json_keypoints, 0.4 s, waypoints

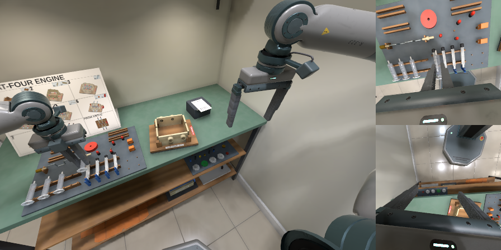R 431 -295 273, 0 0 -100, 0 100 0, 128. L 520 309 97, 0 0 -100, 18 -98 0, 16. Base. Head -13 43. Camera 135 -18 576, 71 -17 -68, -23 -97 0
{"right": {"points": [431.1, -294.7, 393.0, 430.8, -368.8, 273.0, 430.8, -220.8, 272.9]}, "left": {"points": [520.1, 308.5, 216.6, 523.1, 291.1, 96.6, 516.6, 326.3, 96.7]}, "base": [0.0, 0.0, 0.000], "head": [-0.230, 0.751]}

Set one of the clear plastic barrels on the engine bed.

{"right": {"points": [431.3, -295.7, 392.8, 431.0, -369.5, 272.6, 431.0, -221.5, 272.9]}, "left": {"points": [583.2, 168.2, 244.4, 584.0, 158.1, 124.4, 582.0, 178.3, 124.4]}}
